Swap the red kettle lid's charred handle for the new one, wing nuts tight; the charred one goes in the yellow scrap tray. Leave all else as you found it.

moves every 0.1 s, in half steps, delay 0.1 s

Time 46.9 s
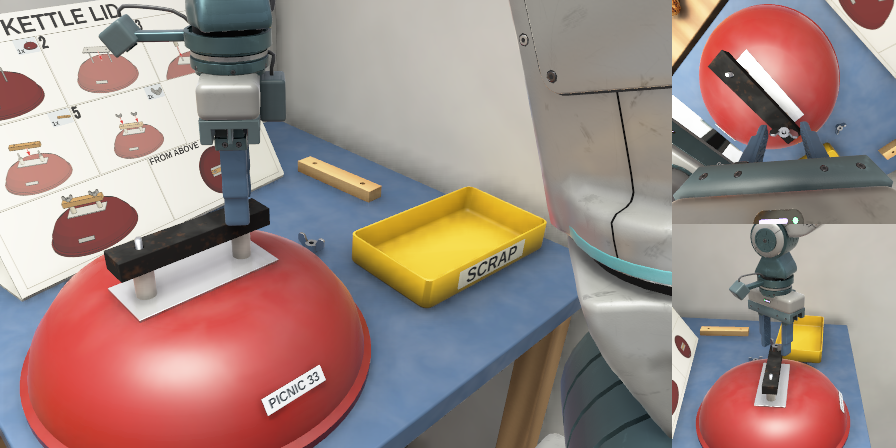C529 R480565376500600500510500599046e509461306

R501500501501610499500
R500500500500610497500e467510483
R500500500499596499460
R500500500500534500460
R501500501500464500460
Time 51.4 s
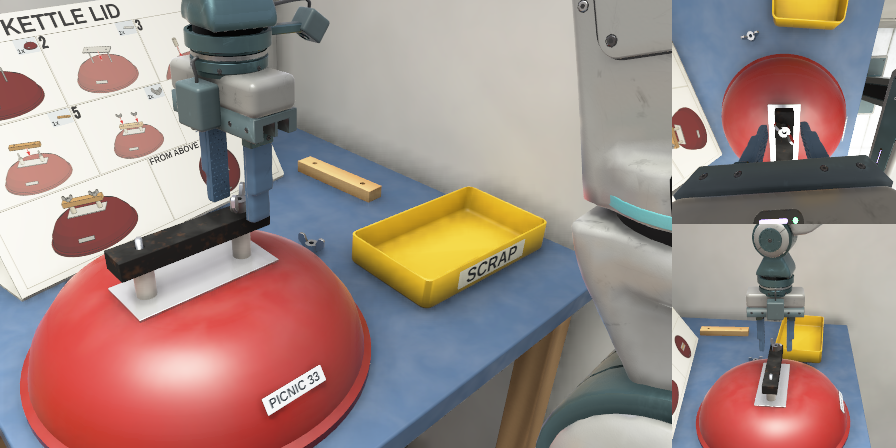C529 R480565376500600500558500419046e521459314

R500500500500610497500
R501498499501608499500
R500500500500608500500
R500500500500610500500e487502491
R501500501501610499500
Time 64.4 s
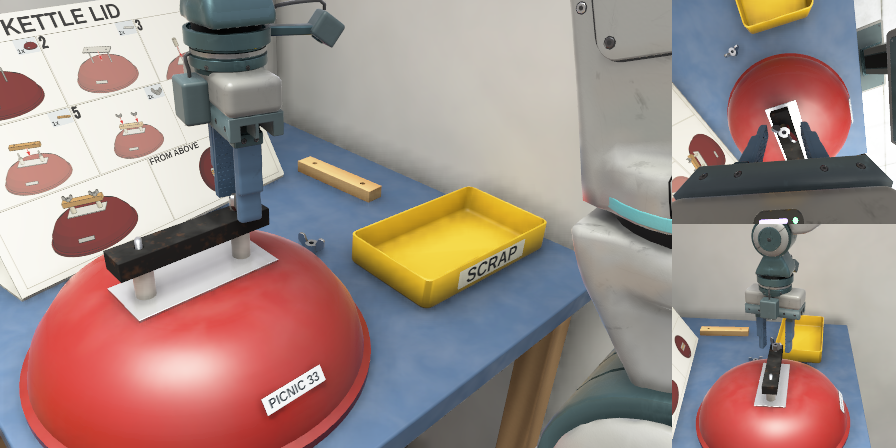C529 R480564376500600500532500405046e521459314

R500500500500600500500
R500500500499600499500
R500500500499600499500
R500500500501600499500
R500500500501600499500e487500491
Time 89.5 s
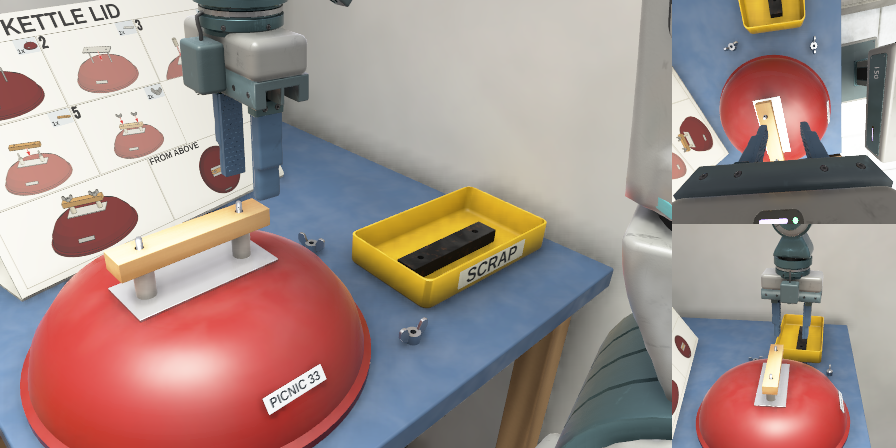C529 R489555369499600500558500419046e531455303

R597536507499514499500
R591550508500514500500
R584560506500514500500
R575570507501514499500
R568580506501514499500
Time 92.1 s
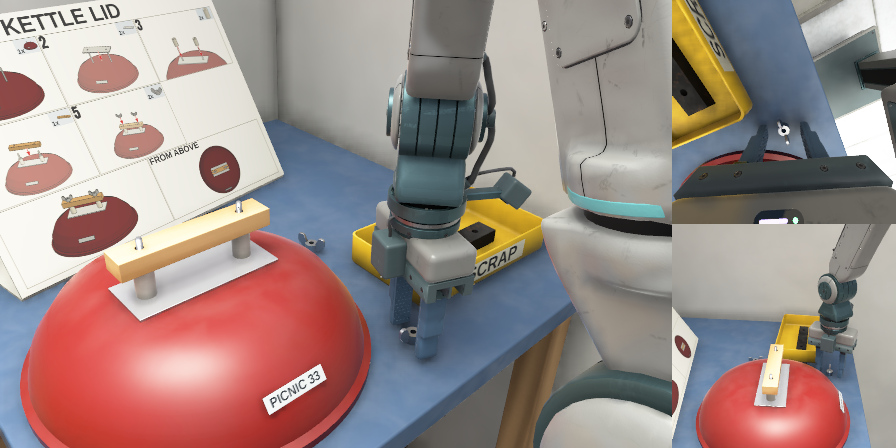C529 R523599371500600500536500407046e520464328

hold
R500500500500500500460
R500500500500500500460
R500500500500500500469
hold
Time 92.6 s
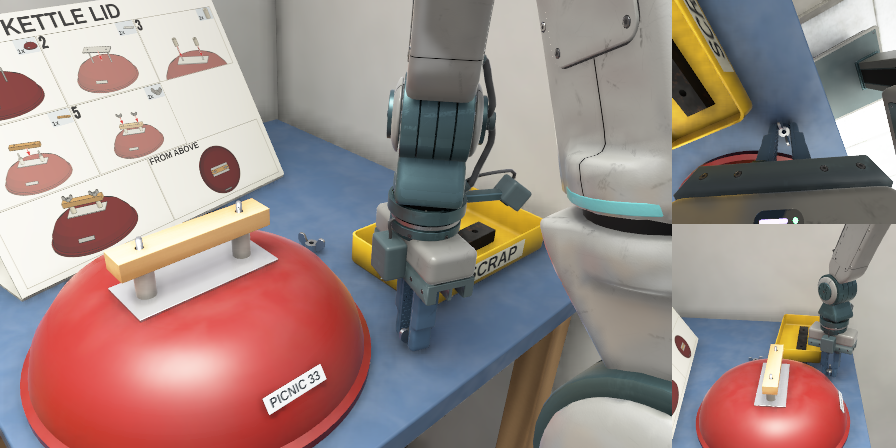C529 R523599372500600500536500407014e520464328

hold
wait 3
R499474501500488500500
R496448502500476500500
R493434499500468500500
R486434501500464500500
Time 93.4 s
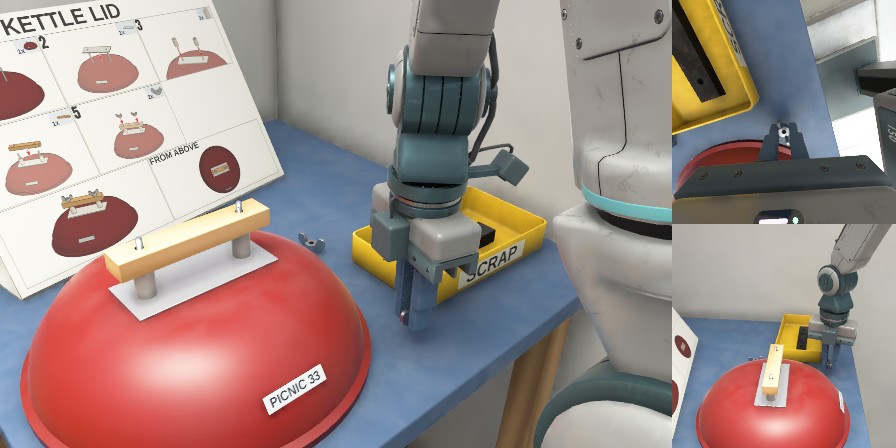C529 R522590371500600500550500413014e524460320

R480436504500462500500
R476438502500460500500
R470440503500462500500
R466442504499462501500
R462446506499462501500
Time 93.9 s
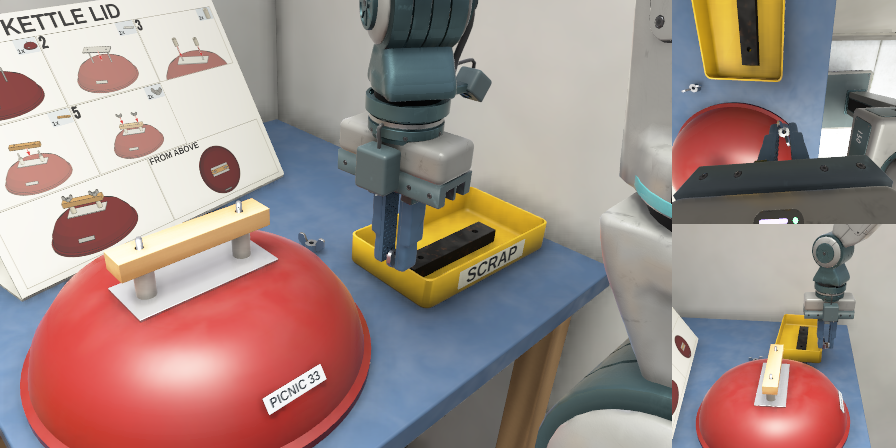C529 R515573372500600500577500437014e532456308

R458448505500462500500
R455450505500462500500
R452452505500462500500
R451456506500462500500
R449458505499462501500
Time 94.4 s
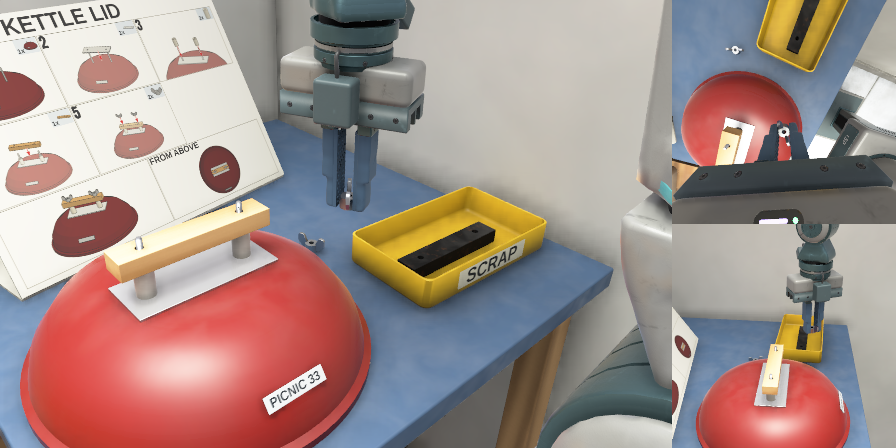C529 R503559374500600500595500468014e533455304

R444464505499462501500
R439470507500462500500
R437482507500462500500
R435492506500464500500
R442506507500466500500
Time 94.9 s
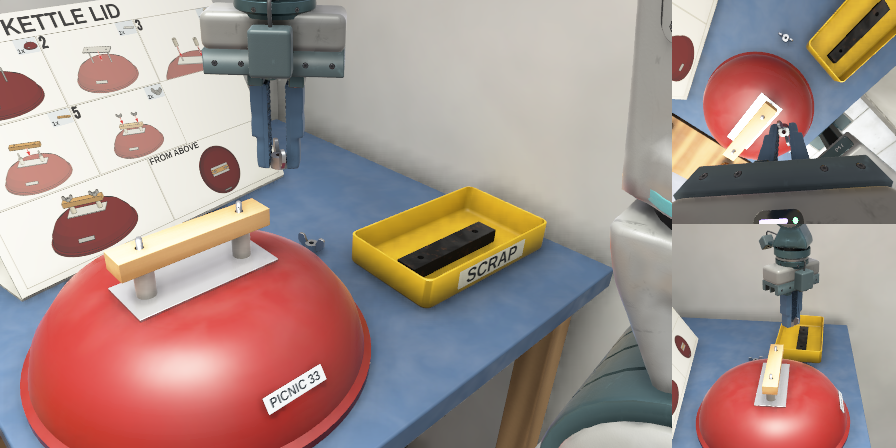C529 R486553375500600500600500503014e528456307

R453516503499470501500
R476514502499482501500
hold
R500500500
hold
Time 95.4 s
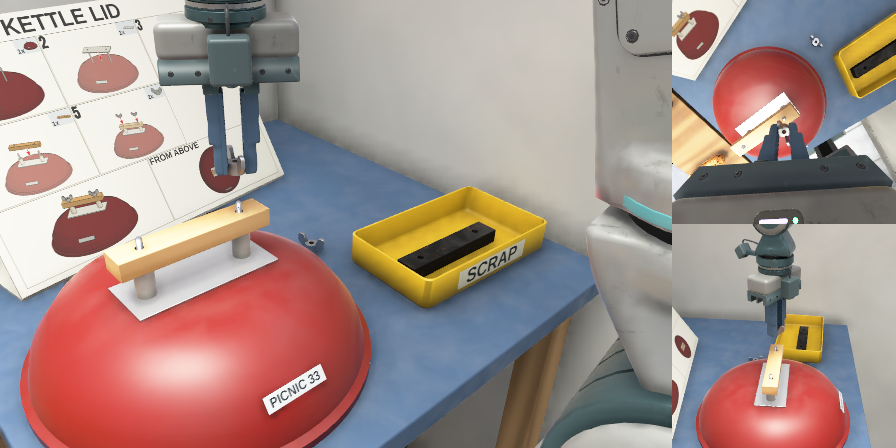C529 R480555376500600499598500517014e524458310

hold
hold
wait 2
R501518501
R501536501
R501538499
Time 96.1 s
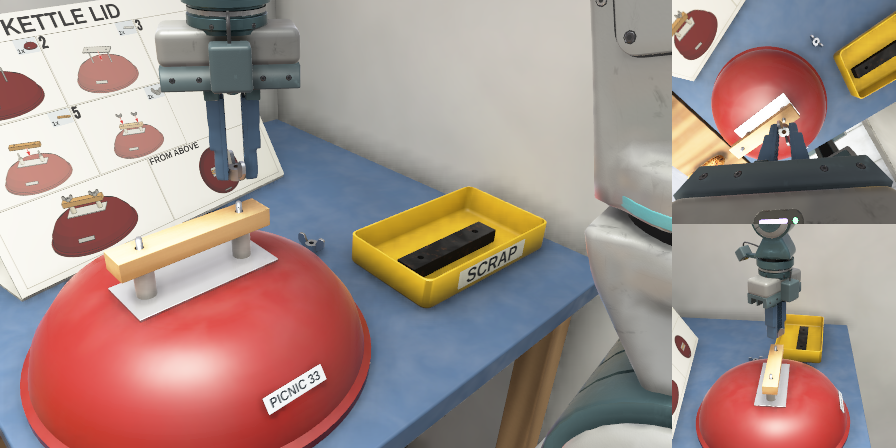C529 R480559376500600499598500517014e522458312

R501528499
R500520500
R500514500
R500508500
hold
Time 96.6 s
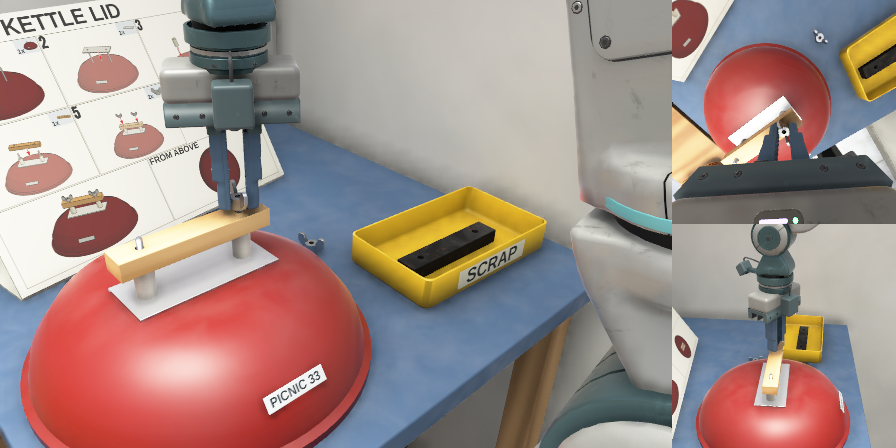C529 R480564376500600499598500517014e521459313

hold
R500502500500544500500
R500502500501588499500
R500502500501604499500e487502491
R500502500501606499500
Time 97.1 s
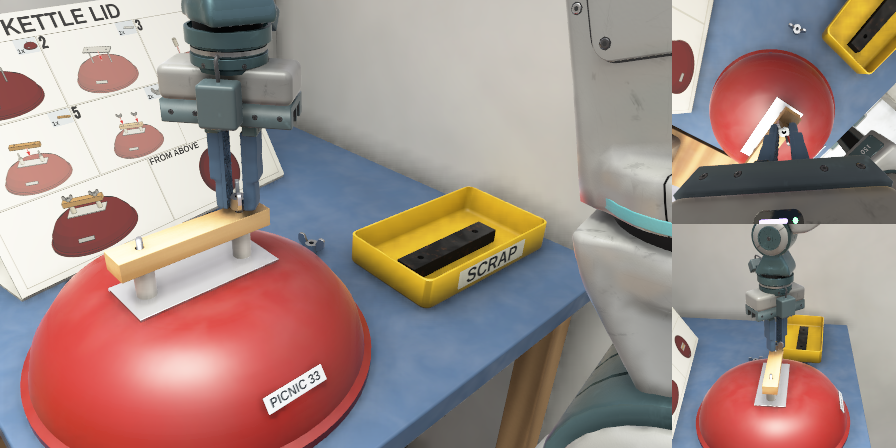C529 R480564376500600500595500467014e519459312

R500502500501606499500
R503502500499606499500
R503502500499606499500
R503502500500606497500
R503502500500606497500
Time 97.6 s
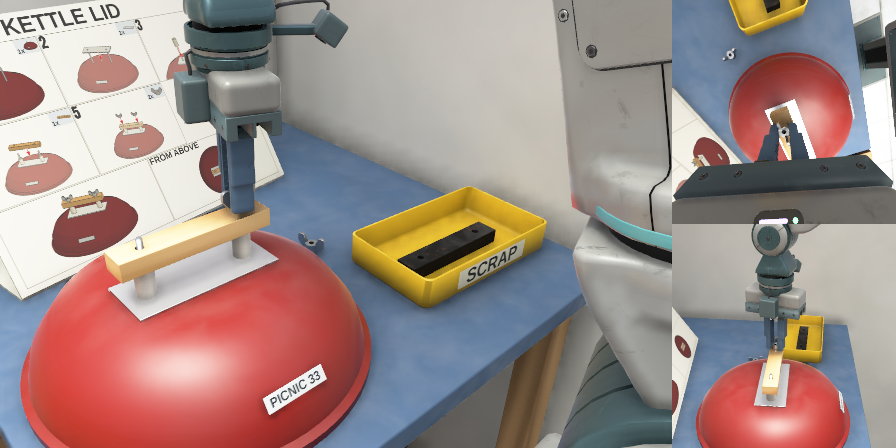C529 R480564376500600500526500403014e517459311

R503502500499608499500
R503502500499608499500e483502492
R503502500500606497500
R503502500500606497500
R503502500499606499500
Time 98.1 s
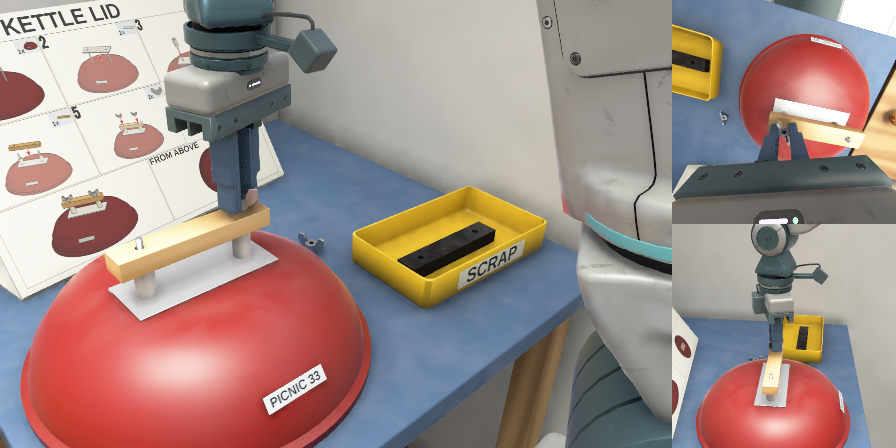C529 R480564376500600500434500425014e514460309

R503502500499606499500
R503502500499606499500
R501502499500606497500e477506487
R501502499500606497500
R501502499499606499500
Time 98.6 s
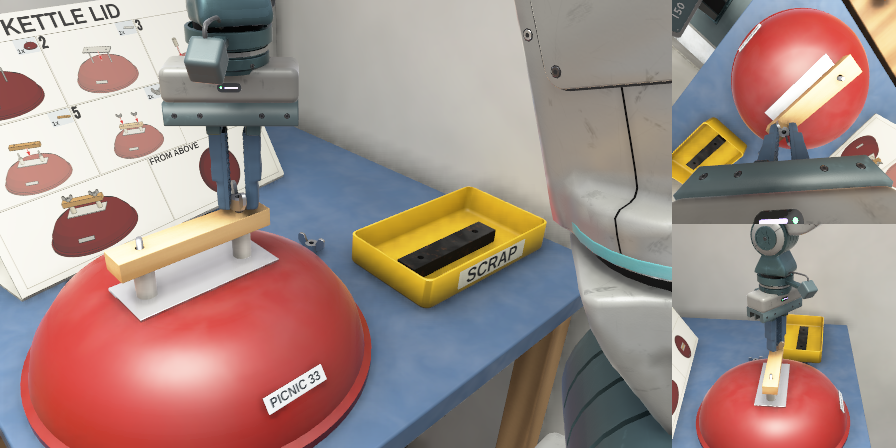C529 R480564376500600500401500514014e510461306

R501502499500606500500
R501502499500606497500
R501502499500606497500e465512482
R501502499500606497500
R501502499500606497500
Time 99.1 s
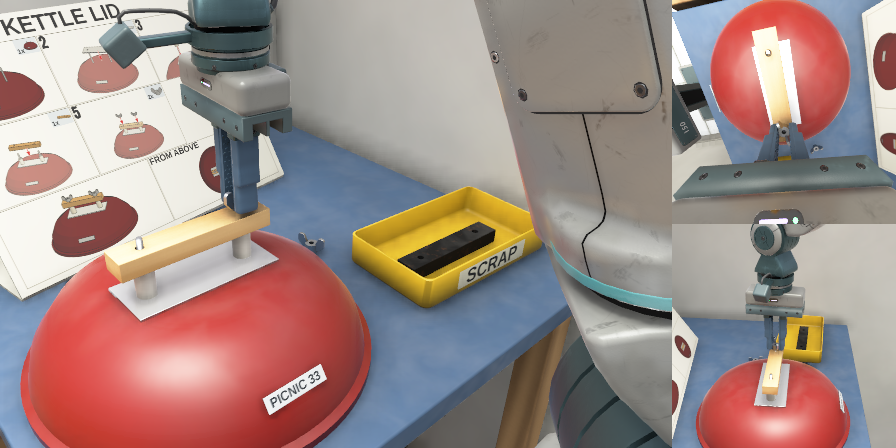C529 R480564376500600500456500590014e503463302

R500502500500606497500
R500502500500606497500e452524478
R500502500500606500500
R501502501500606500500
R501502501500608497500
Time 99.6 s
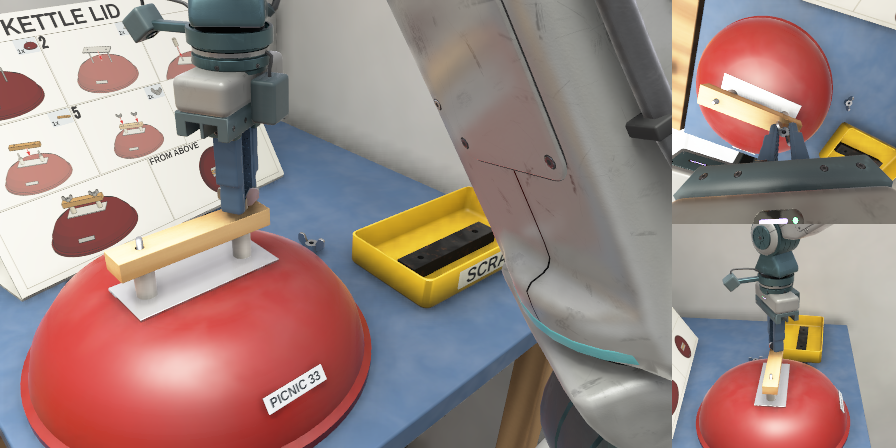C529 R480564376499600500550501587014e492469297

R501502501500600497500
R501502501501562499500
R503502503500524500500
hold
hold
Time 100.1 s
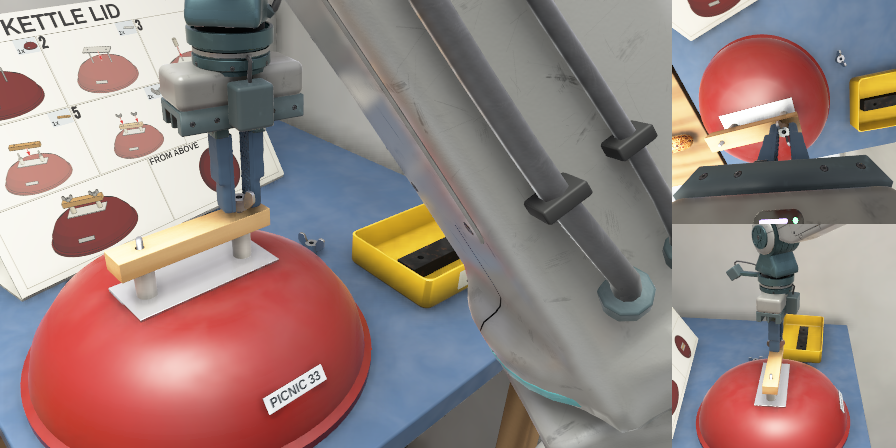C529 R480564376499600500585501553014e485473294

R501502501500454500532e513488507
R501502501500408500500
R501502501500392500500
R501502501500392500500
R501502501499390501500
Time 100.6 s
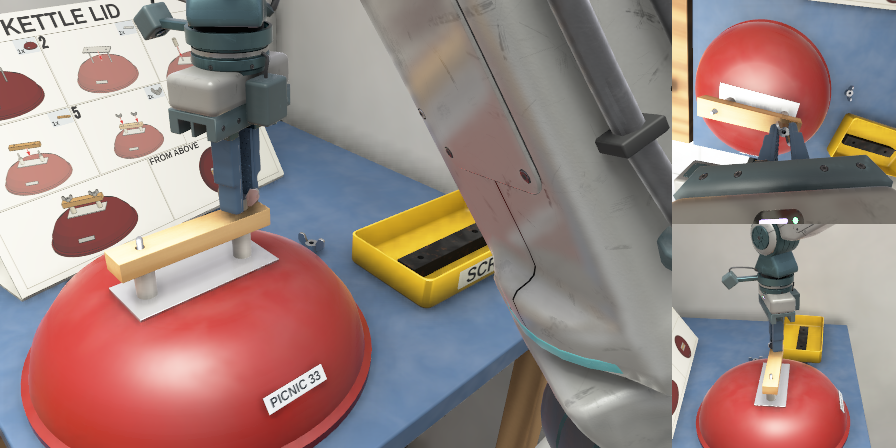C529 R480564376500600500527500596041e494467298

R500500500499390501500
R499498499500390503500
R497498497500390503500
R499498499501392501500
R500500500500392500500
